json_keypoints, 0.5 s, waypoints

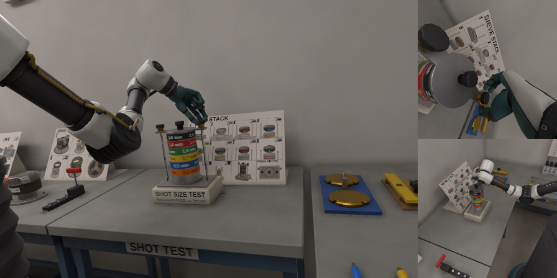R 510 -538 277, -26 -50 -83, 89 -46 0, 40, tips 14 19 124, 24 74 125, 6 74 125, -10 42 59, -22 41 54. Base. Camera -421 -513 367, 98 -5 -17, -7 -99 -11
{"arm": {"points": [541.3, -478.1, 376.3, 483.3, -523.8, 277.0, 537.0, -551.6, 276.9], "thumb": [14.4, 18.7, 124.1], "index": [24.2, 73.9, 124.9], "middle": [5.9, 74.4, 124.9], "ring": [-10.4, 41.9, 58.8], "little": [-22.2, 40.8, 53.8]}, "base": [0.0, 0.0, 0.000]}

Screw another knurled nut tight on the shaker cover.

{"arm": {"points": [485.2, -474.7, 377.3, 478.4, -548.2, 277.9, 535.5, -528.2, 277.7], "thumb": [14.9, 18.5, 124.1], "index": [24.1, 74.6, 124.9], "middle": [5.9, 75.1, 124.8], "ring": [-10.3, 41.0, 65.2], "little": [-21.1, 39.0, 59.4]}, "base": [-0.1, 0.1, 0.000]}
